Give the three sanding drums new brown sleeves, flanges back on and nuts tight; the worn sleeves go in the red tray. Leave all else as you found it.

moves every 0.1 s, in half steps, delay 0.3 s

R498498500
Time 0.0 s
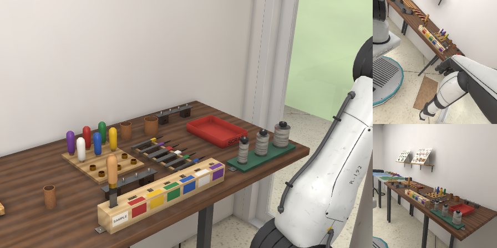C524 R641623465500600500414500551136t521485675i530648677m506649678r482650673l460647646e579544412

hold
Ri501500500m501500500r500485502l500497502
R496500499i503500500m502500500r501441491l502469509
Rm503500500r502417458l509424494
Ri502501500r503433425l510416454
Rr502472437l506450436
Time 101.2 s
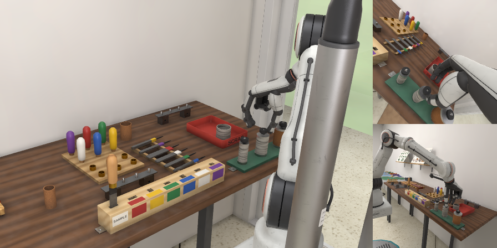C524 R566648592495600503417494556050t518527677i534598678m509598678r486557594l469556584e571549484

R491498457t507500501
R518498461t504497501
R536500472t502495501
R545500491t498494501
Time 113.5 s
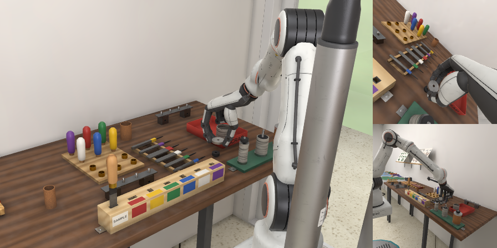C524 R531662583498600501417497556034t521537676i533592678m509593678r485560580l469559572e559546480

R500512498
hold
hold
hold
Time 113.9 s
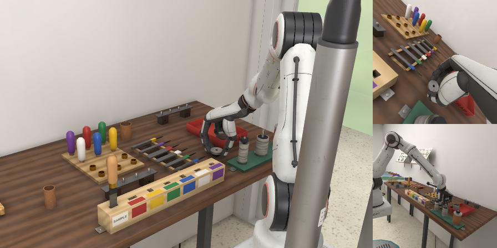C524 R530670583497600502417496556034t521537676i533592678m509593678r485560580l469559572e559548483

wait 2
Rt500508498i500497499m500496499
Rt500501500i500499500m500499500
R502500498t500499500i500501500m500501500
R502498498t500499500i500502500m500502500
R502490498t500498500i500503500m500502500
R500478498t500498500i500503500m500503500
R500458500t500495500i500507500m500507500r500500504l501498503
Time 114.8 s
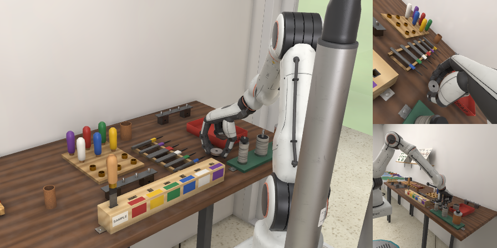C524 R530670583497600502417496556036t521535677i534592678m509593678r485560580l469559572e559548484

R504440499t500497500r500498505l501496505
R514418500i500505500r501496506l500499506
R526406500i500502500r500498508l500499504
R549412500
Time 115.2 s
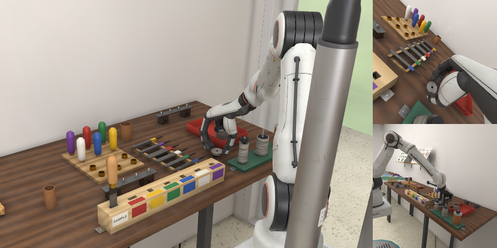C524 R530666583497600502417496556044t521532676i534597678m509598678r486560581l469559573e559547481

R569430501r500501505l501500502
R589458502498500498500r500500503l501501504
R602482504r500500503l501500502
R604500503l500500502
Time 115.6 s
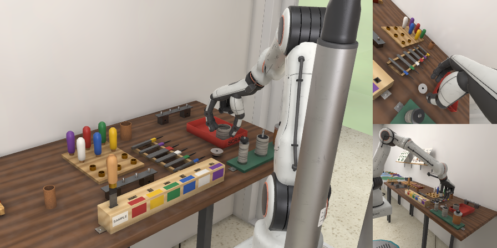C524 R536648584497600503417496556050t521531676i534602678m509602678r486557590l469556579e560543474

R598510502l500499502
R577520502498500498500
R555530501
R528536499
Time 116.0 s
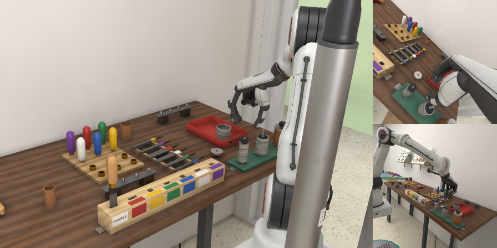C524 R557642584497600502417496556050t521531676i534602678m509602678r486557594l470556583e566544474

R510538498
R500540498
R498538498
R500528498
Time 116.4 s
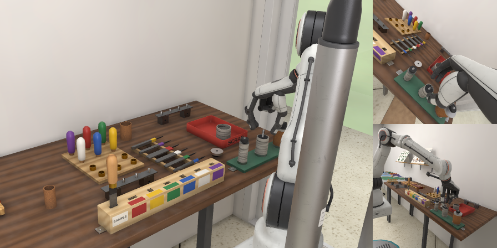C524 R570648584497600501417497556050t521531676i534602678m509602678r486557594l469555584e570547479

R500520498
hold
hold
hold
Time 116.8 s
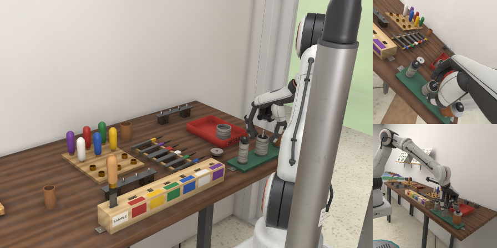C524 R570656585498600501417498556050t521531676i534602678m509602678r486557594l469555584e571548482

hold
hold
Rt500505500i500495500m500495500
hold
R500500498t500504500i500495500m500494500
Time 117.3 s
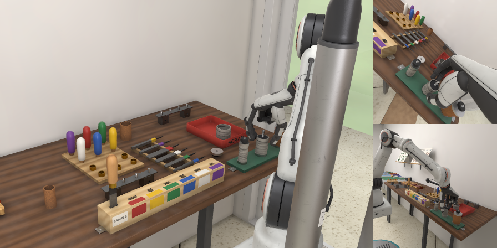C524 R570657585498600501417498556050t521531676i534602678m509602678r486557594l469555584e571549482

Rt500504500i500495500m500494500
Ri500495500m500494500
R500498498t500504500i500499500m500500499
Rt500501500i500499500m500498499
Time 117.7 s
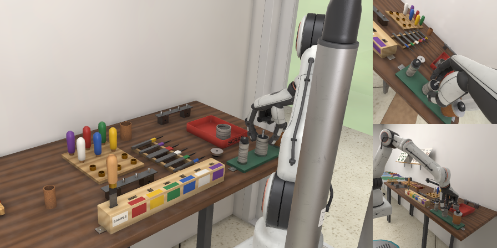C524 R570658585498600501417498556039t521536676i534596678m509596678r486557594l469555584e571549482

Rt501505499i499497499m500496498r500500498l501500499
Rt501508498i499495498m500493498r500500496l501501496
Rt501509498i499494498r500500496
R500492498i499495499r500500496l501501496
R500482498t500507498r500500496l501501497
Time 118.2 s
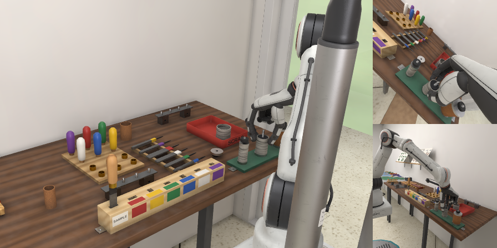C524 R570658585498600501417497556035t521538677i534594678m509594678r486557593l470556584e572549482

R500466498r500500496l501501497
R500446498r500501496l500501497
R500432498
R499426496r500501496l500501497
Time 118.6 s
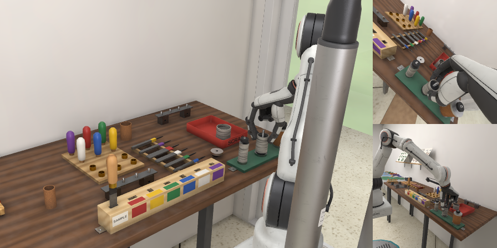C524 R570655585498600501417497556033t521539676i533594678m509594678r486557588l470557578e571548482

R496426503
R490430514r499501496l500501497
R477444532
R462460555498502500500
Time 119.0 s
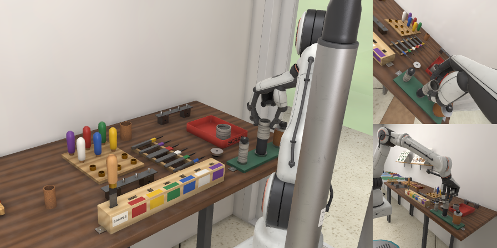C524 R570641585498600502417497556033t521538676i533593678m509593678r486558583l470558575e570546477

R453476573500506500500t500509498r500502499
R446488580500506500500
R445496584502506500500
R445500584
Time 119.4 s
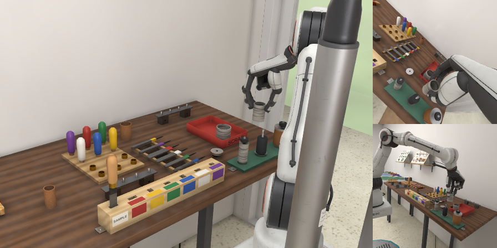C524 R564630594498600501418498557033t521538676i533593678m509593678r486559580l469559572e569547480

R445500584504504501500
R447504584504506501500
R450514577504506501500
R456528566504504501500
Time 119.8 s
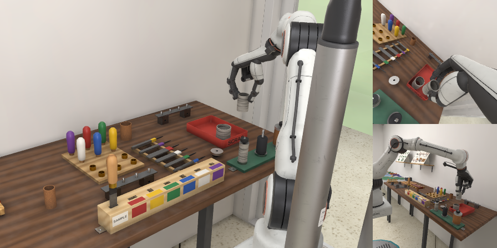C524 R552629613499600500420499560033t521538676i533593678m509593678r486561580l469559572e566555494

R470538550504504501500
R481542530
R492536511
R496526503
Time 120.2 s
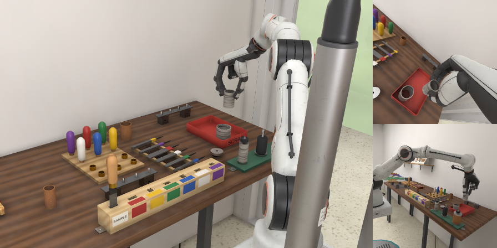C524 R542633629499600500422499563033t521538676i533593678m509593678r486561580l469559572e563568508

R500512500
R500502498
hold
hold
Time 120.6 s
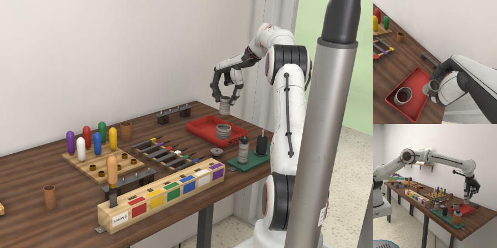C524 R541641632498600501423498564033t521538676i533593678m509593678r486561580l469559572e562572511

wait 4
R501496496
hold
hold
hold
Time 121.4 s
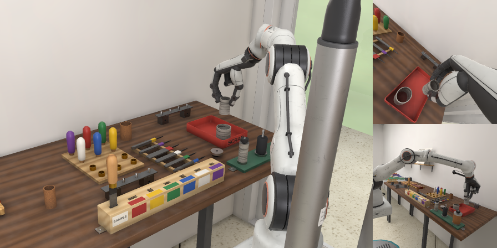C524 R541641632498600502423497564033t521538676i533593678m509593678r486561580l469559572e562572511

R500506498
R500516498
R500534498
R500546498
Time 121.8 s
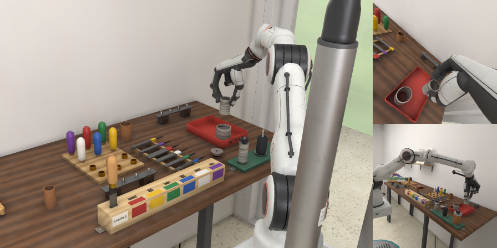C524 R541641632498600502423497564033t521538676i533593678m509593678r486561580l469559572e563572511

R502556500
R502558498
R501552496
R499538496
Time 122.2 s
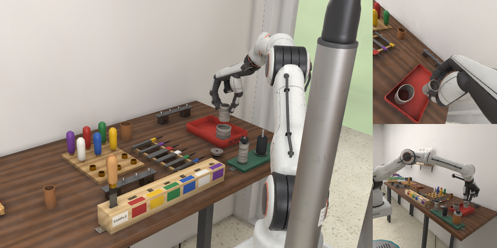C524 R541650632498600501423498564033t521538676i533593678m509593678r486561580l469559572e563573512

R500522498
R500514498
R500506498
hold
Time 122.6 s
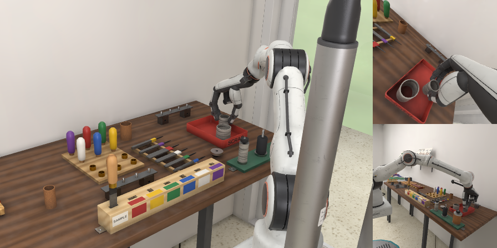C524 R541660632498600502423498564033t521538676i533593678m509593678r486561580l469559572e563575513

hold
hold
Ri500496499m499496499
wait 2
Rt500504499i500498499m500498499
Rt501500500i499500500m501500500
Rt500499500i500501500m500501500
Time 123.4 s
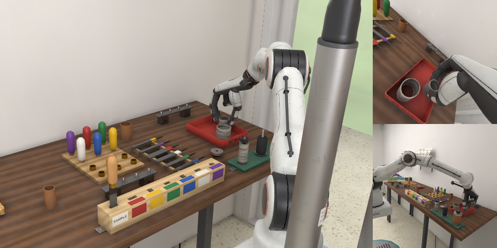C524 R541662632498600502423497564033t521538676i534593678m508593678r486561580l469559572e563576514

R500494498t500499500i500502500m500502500
R500486498t500498500i500502500m500502500
R500474498t500497500i500503500m500503500
R499456496t500495500i500506500m500506500r500500504l500498504
R497444496t500497500r500498505
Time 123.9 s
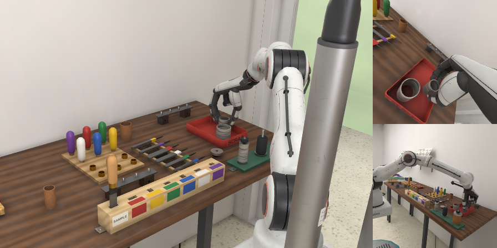C524 R541661632498600502423497564037t521536676i534595678m509595678r486561580l469559572e563576514

R487430494r500495506l501498508
R470424493r500498507l501498506
R445432487r500499506l500500504
R420450481r500501505l500500502
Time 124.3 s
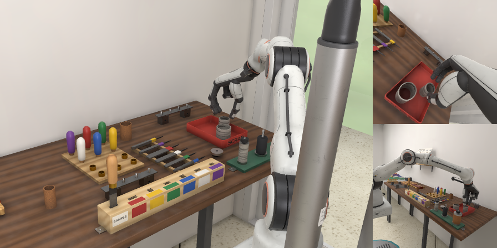C524 R541652632498600502423497564047t521532676i534601678m509601678r486559584l469557576e563574512

R403472477r500500503l501500503
R397488476r500500503l501500502
R393496475l501500502
R395496475500500500500l500499501
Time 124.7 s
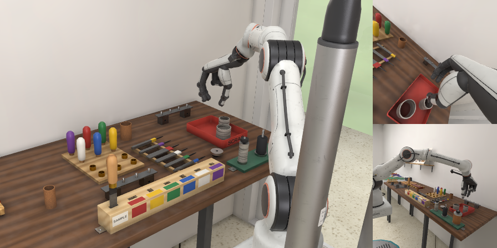C524 R527639630498600502423497564048t521532676i534601678m509601678r486557592l469556582e558569509

R395496475
R393498475
R393498475
R393498475
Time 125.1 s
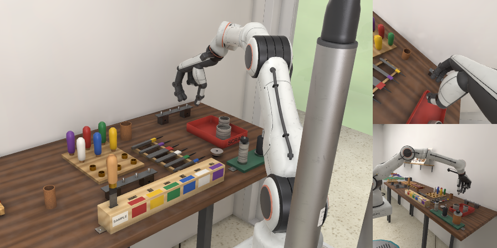C524 R504639625499600501423498564048t521532676i534601678m509601678r486557594l470555585e549566505

R395498475
R397498476
R401502478500500502500
R412510480
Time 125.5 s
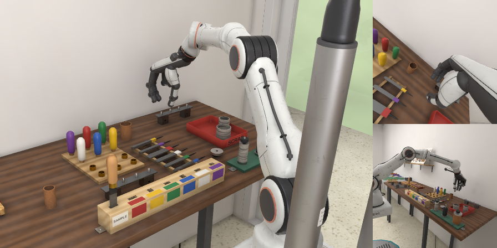C524 R480639620499600501423498564048t521532676i534601678m509601678r486557594l469555585e539566504

R428520483
R453526487
R477524494
R491518495
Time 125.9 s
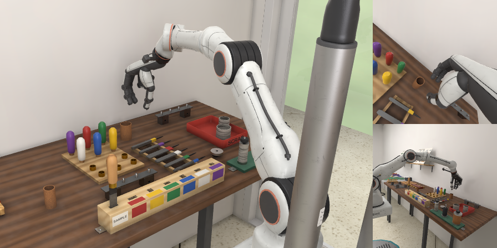C524 R459641616499600501423499564048t521532676i534601678m509601678r486557594l469555585e530569503

R500508498
hold
hold
hold
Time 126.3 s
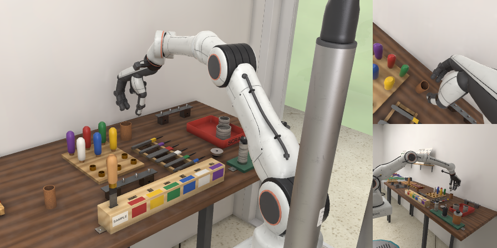C524 R454646615499600501423498564048t521532676i534601678m509601678r486557594l469555585e527571504

hold
hold
hold
R502498500
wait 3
R493506497
R483516497
